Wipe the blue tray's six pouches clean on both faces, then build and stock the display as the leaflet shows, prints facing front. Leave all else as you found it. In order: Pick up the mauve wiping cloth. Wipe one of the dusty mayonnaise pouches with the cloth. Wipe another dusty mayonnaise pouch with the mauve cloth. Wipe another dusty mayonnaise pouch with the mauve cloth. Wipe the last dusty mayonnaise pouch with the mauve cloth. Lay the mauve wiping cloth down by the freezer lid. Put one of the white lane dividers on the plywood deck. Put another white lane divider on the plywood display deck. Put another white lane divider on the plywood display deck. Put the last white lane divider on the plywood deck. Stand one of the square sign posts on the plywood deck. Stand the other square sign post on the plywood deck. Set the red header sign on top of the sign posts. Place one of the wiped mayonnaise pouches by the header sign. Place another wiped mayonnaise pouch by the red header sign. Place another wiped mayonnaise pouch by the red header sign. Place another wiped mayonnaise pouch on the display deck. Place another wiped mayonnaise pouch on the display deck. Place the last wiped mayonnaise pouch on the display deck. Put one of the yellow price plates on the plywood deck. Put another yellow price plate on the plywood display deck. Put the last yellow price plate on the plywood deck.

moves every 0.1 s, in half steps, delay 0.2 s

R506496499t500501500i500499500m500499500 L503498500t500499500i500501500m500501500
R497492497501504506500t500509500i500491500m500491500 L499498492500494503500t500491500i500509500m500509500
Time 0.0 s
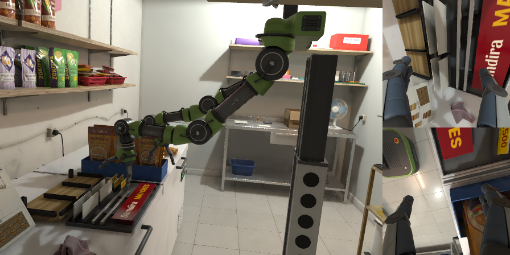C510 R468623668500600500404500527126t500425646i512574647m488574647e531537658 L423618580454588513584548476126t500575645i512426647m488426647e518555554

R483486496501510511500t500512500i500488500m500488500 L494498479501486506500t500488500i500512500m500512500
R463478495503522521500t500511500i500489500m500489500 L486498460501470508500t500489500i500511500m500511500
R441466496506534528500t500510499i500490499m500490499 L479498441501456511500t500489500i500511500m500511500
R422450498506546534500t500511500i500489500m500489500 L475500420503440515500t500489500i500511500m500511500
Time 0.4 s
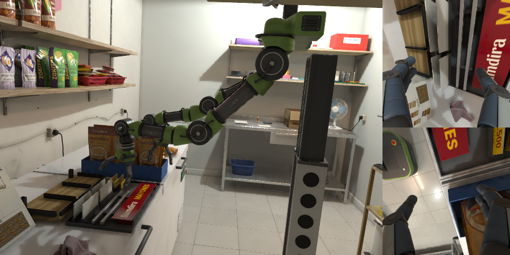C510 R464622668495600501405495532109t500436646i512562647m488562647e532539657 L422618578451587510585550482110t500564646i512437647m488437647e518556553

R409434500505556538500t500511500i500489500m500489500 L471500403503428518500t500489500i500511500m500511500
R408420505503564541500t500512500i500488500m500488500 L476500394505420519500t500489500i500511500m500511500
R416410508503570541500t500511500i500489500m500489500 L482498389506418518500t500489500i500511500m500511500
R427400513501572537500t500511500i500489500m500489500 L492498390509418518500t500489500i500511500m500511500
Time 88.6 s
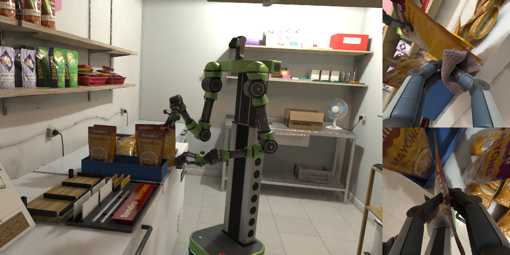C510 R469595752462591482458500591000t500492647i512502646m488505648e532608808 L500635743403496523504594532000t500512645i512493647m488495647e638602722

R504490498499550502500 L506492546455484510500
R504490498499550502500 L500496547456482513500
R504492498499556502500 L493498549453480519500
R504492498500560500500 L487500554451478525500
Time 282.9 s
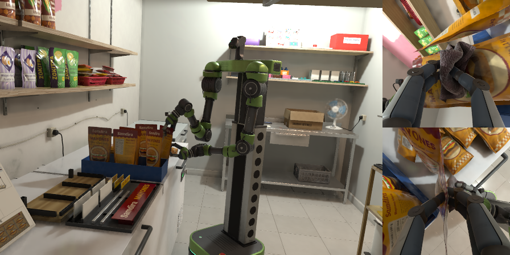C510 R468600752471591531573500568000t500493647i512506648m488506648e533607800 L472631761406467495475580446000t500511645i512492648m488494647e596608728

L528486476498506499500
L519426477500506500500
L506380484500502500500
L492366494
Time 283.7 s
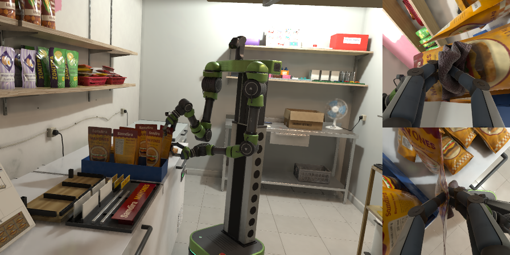C510 R468600752471591531573500568000t500494647i512506648m488507648e533607800 L474620757405468498474580446000t500511645i512492648m488494647e603609724

L497616516
L510632503500500500500
L520606491500504500500
L528560482500506500500
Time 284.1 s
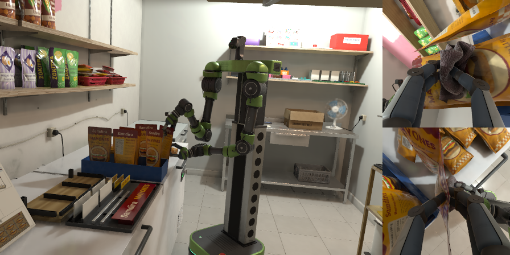C510 R468600752471591531573500568000t500494647i512506648m488507648e533607800 L472634760406467495475580445000t500511645i512492648m488494647e596608728

L528490476500508500500
L520430475
L506384484
L491368492500500500500
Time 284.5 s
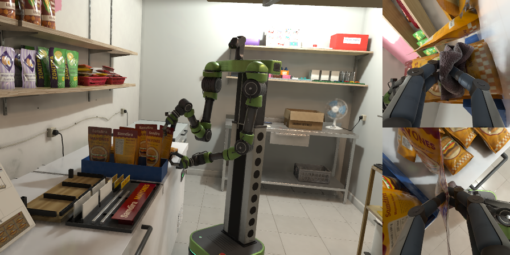C510 R468600752471591531573500568000t500494647i512506648m488507648e533607800 L475637757406467498473580446000t500511645i512492648m488494647e601609725

L479394506500496500500
L475440518500494500500
L477510525499492502500
L485570524
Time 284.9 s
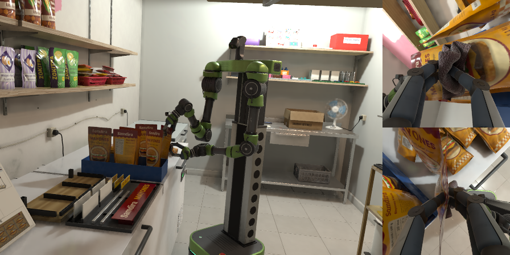C510 R468600752471591531573500568000t500494647i512506648m488507648e533607800 L474620756405468498474580447000t500511645i512492648m488494647e603609723

L497616516
L510632503500500500500
L520606491500504500500
L525560482500506500500
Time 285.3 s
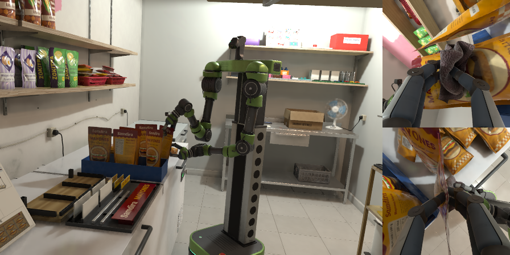C510 R468600752471591531573500568000t500493647i512506648m488507648e533607800 L471631760406467495475580445000t500511645i512492648m488494647e596608728

L526488478500508500500
L521428478
L506382484
L491368492500500500500
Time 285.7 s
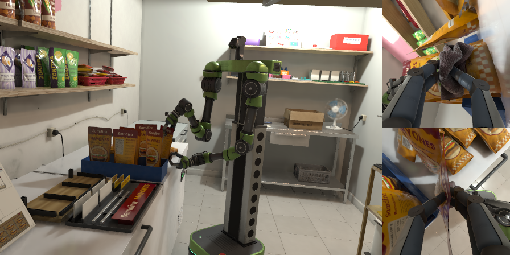C510 R468600752471591531573500568000t500494647i512507648m488507648e533607800 L475637757405467498473580447000t500511645i512492648m488494647e601609725

L479394506500496500500
Ri500480490 L475440518499494502500
L478510523499492502500
L485570524
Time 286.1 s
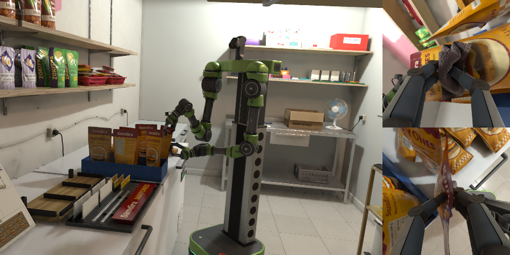C510 R468600752471591531573500568000t500494646i512506648m488507648e533607800 L473620756405468498474581447000t500511645i512492648m488494647e603609724

L497614516
L509632505500500500500
L520606491500504500500
L525560482500506500500
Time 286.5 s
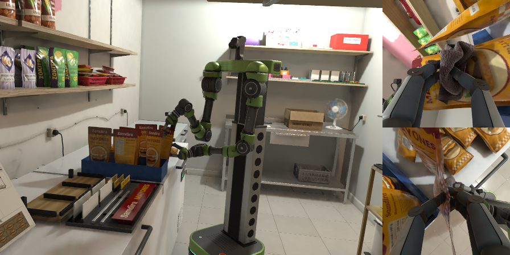C510 R468600752471591531573500568000t500493647i512506648m488507648e533607800 L471631759406467495475580446000t500511645i512492648m488494647e596608728

L523488478498508499500
L518428478
L504382485
L492368494500500500500
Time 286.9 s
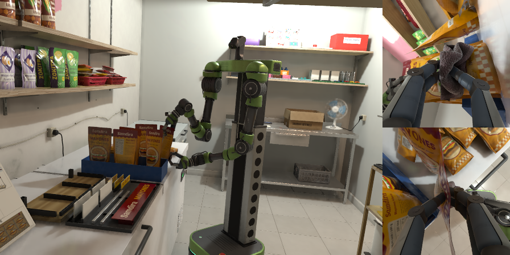C510 R468600752471591531573500568000t500494647i512506648m488507648e533607800 L474639757405467498473580446000t500511645i512492648m488494647e600609725

L481394505502496501500
L474440515500494503500
L478510523499492502500
L485570524
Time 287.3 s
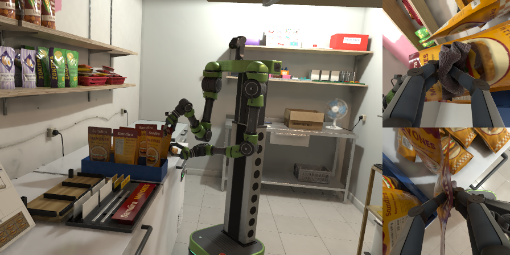C510 R468600752471591531573500568000t500494646i512507649m488507648e533607800 L473620756405468498474581447000t500511645i512492648m488494647e603609724

L497614516
L509630505500500500500
L517604496500502500500
L522562495500504500500
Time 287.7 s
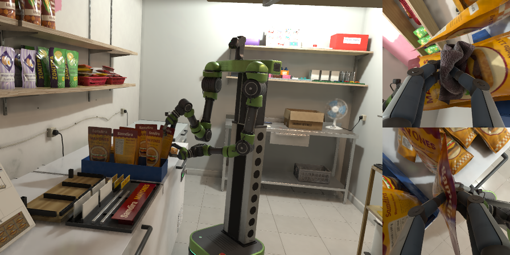C510 R468600752471591531573500568000t500494646i512507648m488507648e533607800 L470631759406467495475580445000t500511645i512492648m488494647e596608728

L534520510
L547494528500502497500
L568476538502496491500
L584468530505490481500
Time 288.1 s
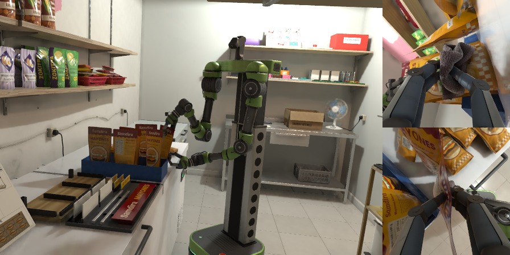C510 R468600752471591531573500568000t500494646i512506648m488507648e533607800 L474641759406467496474580446000t500511645i512492648m488494647e597608727

L591466503508484468500
L590466479509480458500
L587466460509476451500
L584468455511476449500
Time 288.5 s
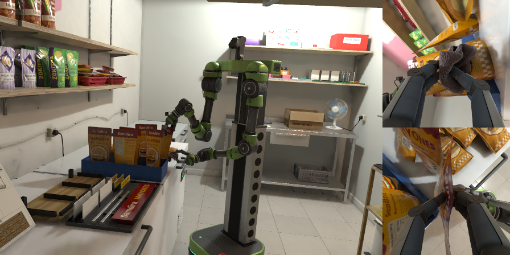C510 R468600752471591531573500568000t500494646i512507648m488507648e533607800 L487637762403479490488584448000t500511645i512492648m488494647e606609721

L571474460510480456500
L557480469508484465500
L537488481505490478500
hold
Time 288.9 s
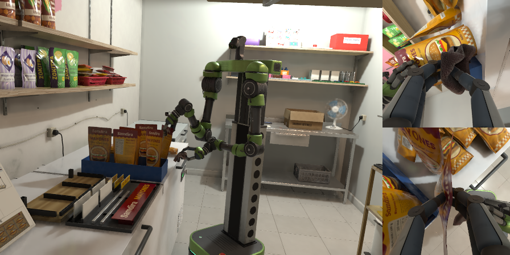C510 R468600752471591531573500568000t500494646i512507648m488507648e533607800 L500633755403507477517586453000t500511645i512493647m488495647e612608715

Rt500523487
L503498500500498500500
hold
hold
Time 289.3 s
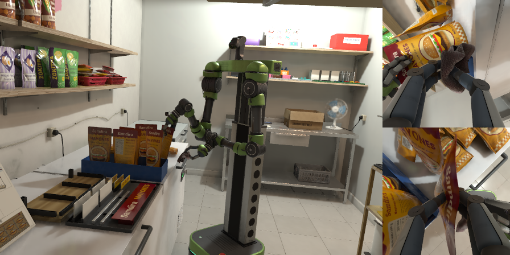C510 R468600752471591531573500568000t500495646i512507648m488508649e533607800 L503632753404514475525586455000t500511645i512493647m488495647e613608714

hold
hold
hold
hold
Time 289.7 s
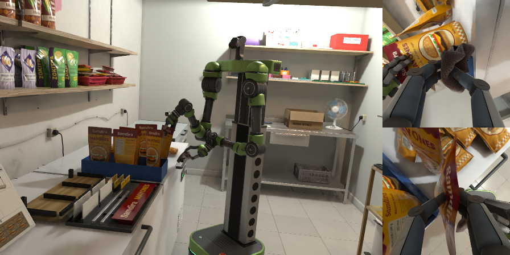C510 R468600752471591531573500568000t500495646i512507648m488508649e533607800 L503632753404514474525586455000t500511645i512493647m488495647e613608714

hold
hold
hold
hold
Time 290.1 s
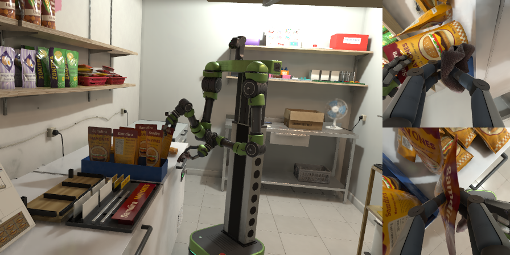C510 R468600752471591531573500568000t500495646i512507648m488508649e533607800 L503632753404514474525586455000t500511645i512493647m488495647e613608714

hold
R499488494 L514510496
R493482489 L528522492
R490472487 L540534486
R492464488 L545538483
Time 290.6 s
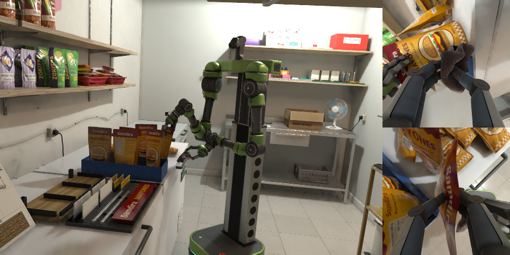C510 R468600751471591531573500568000t500494646i512507648m488508649e533607799 L505634753404514474525586455000t500511645i512493647m488495647e614608713

R496458492 L544536484
R501458496 L537532489
R501468498 L524522493
hold
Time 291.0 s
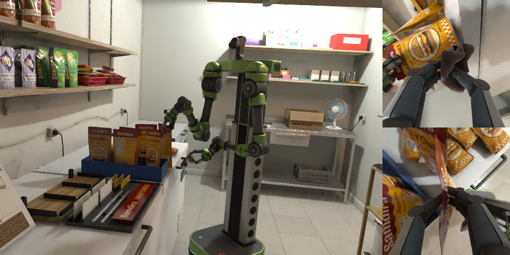C510 R466595750471591531573500568000t500494646i512507649m488508649e529605794 L511640750404514474525586455000t500511645i512493647m488495647e617607708

R502488501 L506502499
hold
hold
hold
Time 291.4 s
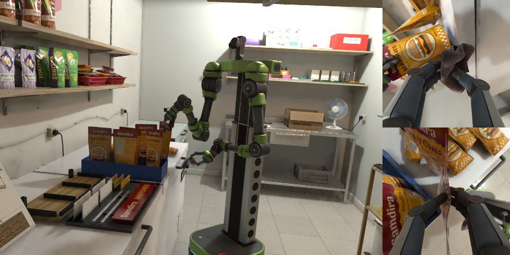C510 R466593750472591531573500568000t500495646i512508649m488508649e529605793 L513641749404514474525586455000t500511645i512493647m488495647e617606707

hold
hold
hold
hold
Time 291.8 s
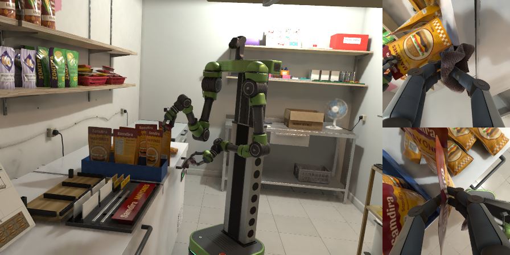C510 R466593750472591531573500568000t500494647i512507649m488507648e529605793 L513641749404514474525586455000t500511645i512493647m488495647e617606707

hold
hold
hold
hold
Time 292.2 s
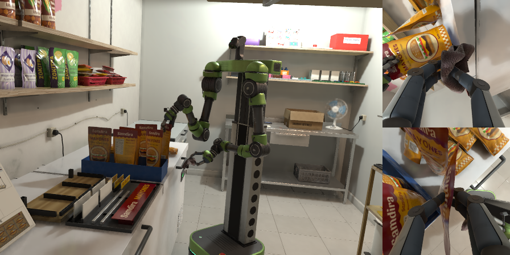C510 R466593750471591531573500568000t500493647i512507648m488506648e529605793 L513641749404514474525586455000t500511645i512493647m488495647e617606707

hold
hold
hold
hold
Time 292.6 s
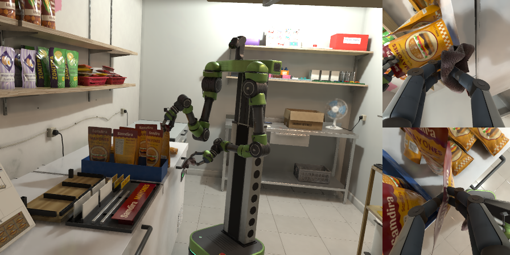C510 R466593750471591531573500568000t500494646i512507649m488508648e529605793 L513641749404514474525586455000t500511645i512493647m488495647e617606707

hold
hold
hold
hold
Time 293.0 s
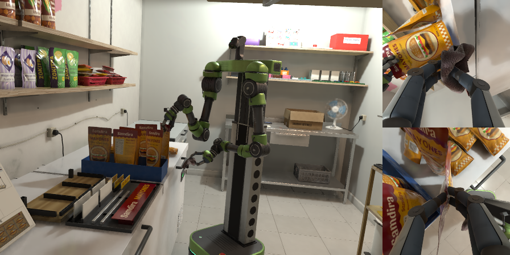C510 R466593750471591531573500568000t500495646i512508649m488509649e529605793 L513641749404514474525586455000t500511645i512493647m488495647e617606707

hold
hold
hold
hold
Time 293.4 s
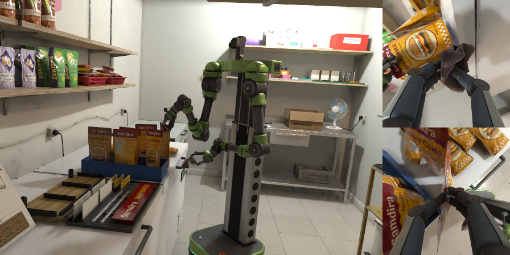C510 R466593750471591531573500568000t500495646i512508649m488509649e529605793 L513641749404514474525586455000t500511645i512493647m488495647e617606707

hold
hold
hold
hold
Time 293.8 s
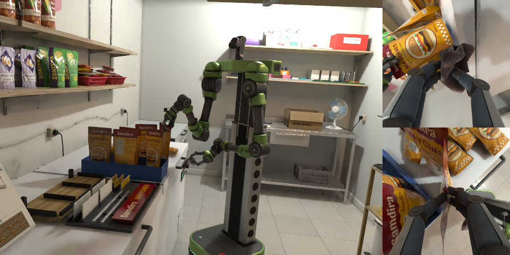C510 R466593750472591531573500568000t500495646i512507649m488509649e529605793 L513641749404514474525586455000t500511645i512493647m488495647e617606707

hold
hold
hold
hold
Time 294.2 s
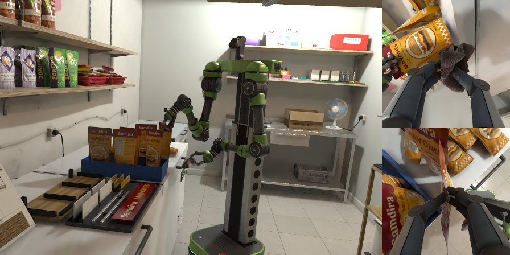C510 R466593750472591531573500568000t500495646i512508649m488509649e529605793 L513641749404514474525586455000t500511645i512493647m488495647e617606707

hold
hold
hold
Rt500520489
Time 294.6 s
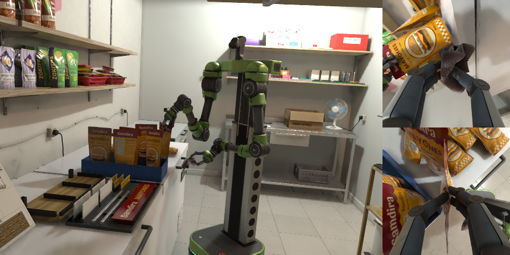C510 R466593750472591531573500568000t500497645i512510650m488509649e529605793 L513641749404514474525586455000t500511645i512493647m488495647e617606707

hold
hold
hold
hold
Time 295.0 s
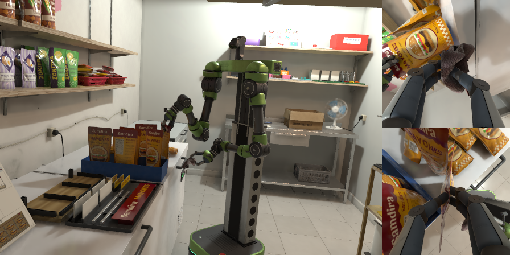C510 R466593750472591531573500568000t500496646i512510650m488508649e529605793 L513641749404514474525586455000t500511645i512493647m488495647e617606707

hold
Rt500522487
hold
hold
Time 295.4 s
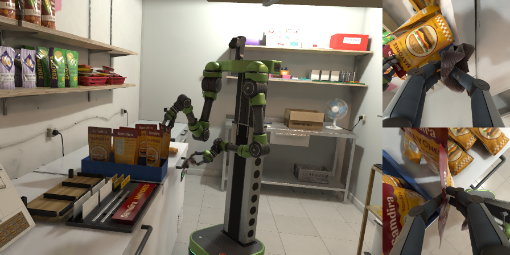C510 R466593750472591531573500568000t500495646i512508649m488509648e529605793 L513641749404514474525586455000t500511645i512493647m488495647e617606707

R504498501
R503504503
R503508505502500501500
R502508507t500517491
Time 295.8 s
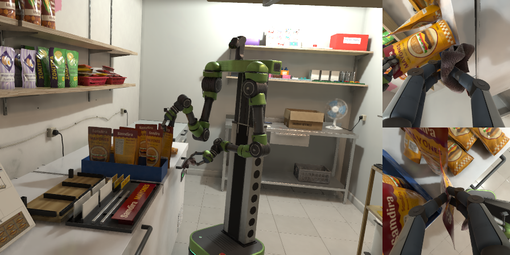C510 R466594750472591531573500568000t500499643i512510650m488511650e529605794 L513641749404514474525586455000t500511645i512493647m488495647e617606707

R502504504
Ri500473486
hold
Rt500511494m500474487 L503500500
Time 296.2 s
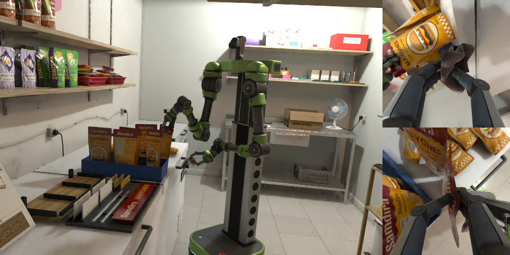C510 R466596751471591531573500568000t500505640i512514651m488513651e530606796 L513641749404514474525586455000t500511645i512493647m488495647e617606707

hold
hold
Rt500511495
R504494501
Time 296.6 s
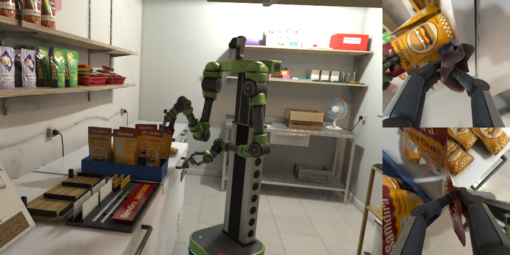C510 R466596750471591531573500568000t500505640i512513651m488514651e530606796 L513641749404514474525586455000t500511645i512493647m488495647e617606707

hold
hold
R504486498t500513493
R507478495500498500500
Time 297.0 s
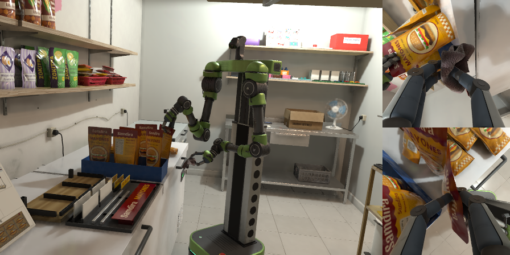C510 R466596751471591531573500568000t500503642i512513651m488512650e530606796 L513641749404514474525586455000t500511645i512493647m488495647e617606707

R507476495498496499500t500514492
R507482495497496497500
R505486497495496496500
R505490497495494496500
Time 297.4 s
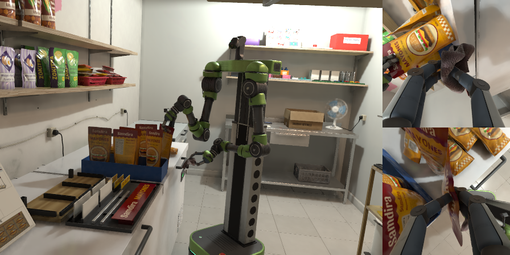C510 R466594750471591530572500569000t500503642i512513651m488512650e529605794 L513641749404514474525586455000t500511645i512493647m488495647e617606707

R505490497495494496500
R505492497497494497500t500509496
R504492498497494497500
R504492498498494496500
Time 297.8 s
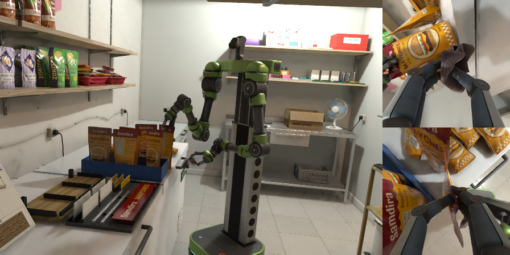C510 R467593749473592527570500571000t500507639i512514651m488515651e529605794 L513641749404514474525586455000t500511645i512493647m488495647e618606707

R505490497497494495500
hold
R506492499497496497500
hold
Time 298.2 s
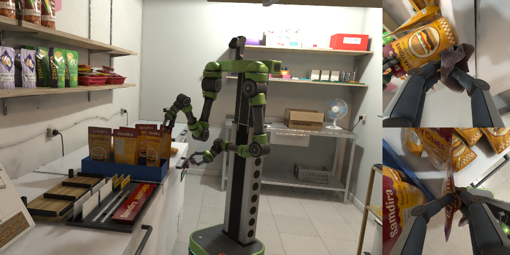C510 R467593748474594524568500574000t500506640i512514651m488514651e528605794 L513641749404514474525586455000t500511645i512493647m488495647e617606707

R504498501
R502500501
R502504501
R502504501
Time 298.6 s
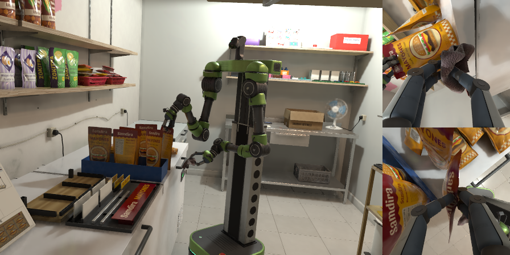C510 R467594748474594523567500574000t500507639i512515651m488514651e528605795 L513641749404514474525586455000t500511645i512493647m488495647e617606707

R502502501
R502500501t500506499
Rt500503501
hold
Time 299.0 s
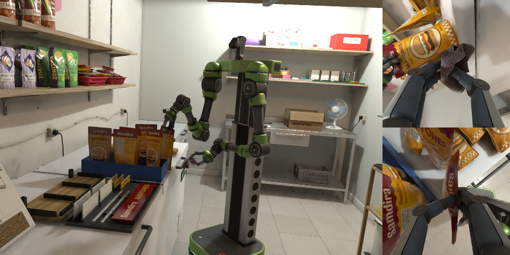C510 R467595749474594523567500574000t500511635i512515651m488516652e529605796 L513641749404514474525586455000t500511645i512493647m488495647e617606707

hold
hold
hold
hold
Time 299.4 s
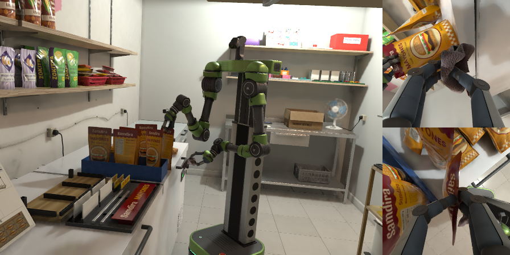C510 R467595749474594523567500574000t500512634i512516651m488517652e529605796 L513641749404514474525586455000t500511645i512493647m488495647e617606707

hold
hold
hold
hold
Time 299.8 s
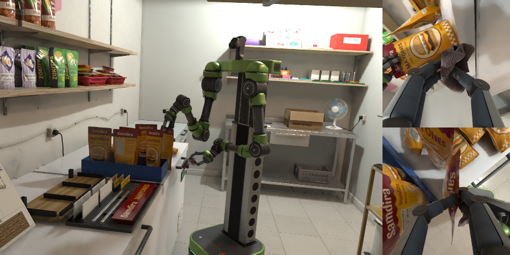C510 R467595749474594523567500574000t500512634i512517651m488517652e529605796 L513641749404514474525586455000t500511645i512493647m488495647e617606707

hold
Rt500498506
Rt500501503
hold
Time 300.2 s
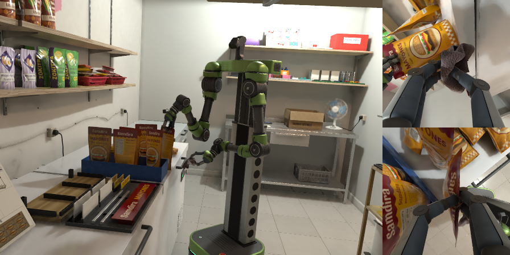C510 R467595749474594523567500574000t500513634i512516652m488517651e529606796 L513641749404514474525586455000t500511645i512493647m488495647e617606707

hold
hold
Rt500502501
Rt500504499
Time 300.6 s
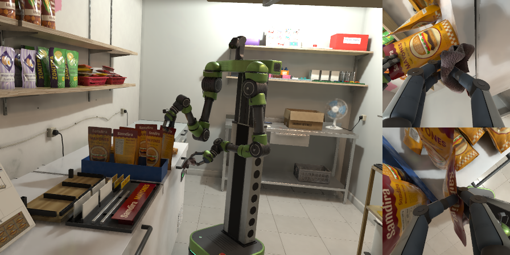C510 R467595749474594523567500574000t500511636i512517652m488517652e529606796 L513641749404514474525586455000t500511645i512493647m488495647e617606707

Rt500508496
hold
hold
hold
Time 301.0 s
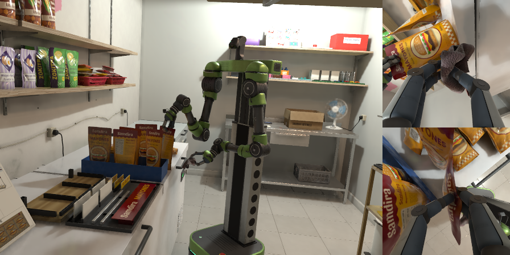C510 R467595749474594523567500574000t500507639i512515651m488514651e529605796 L513641749404514474525586455000t500511645i512493647m488495647e617606707

hold
hold
hold
hold
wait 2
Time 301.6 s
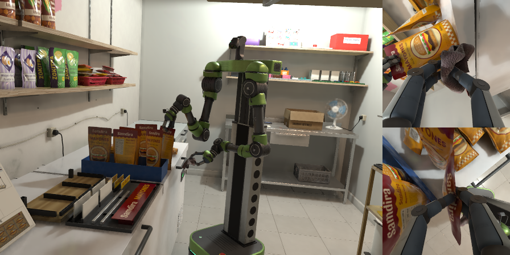C510 R467595749474594523567500574000t500506640i512515651m488514651e529605795 L513641749404514474525586455000t500511645i512493647m488495647e617606707

hold
hold
hold
hold
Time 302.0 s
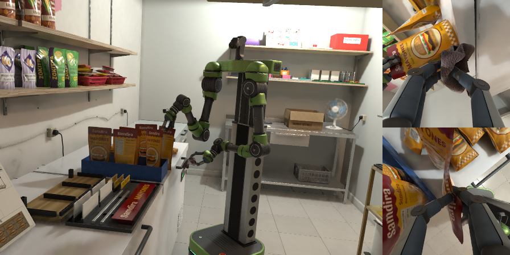C510 R467595749474594523567500574000t500504641i512514651m488514651e529605795 L513641749404514474525586455000t500511645i512493647m488495647e617606707

hold
hold
hold
hold
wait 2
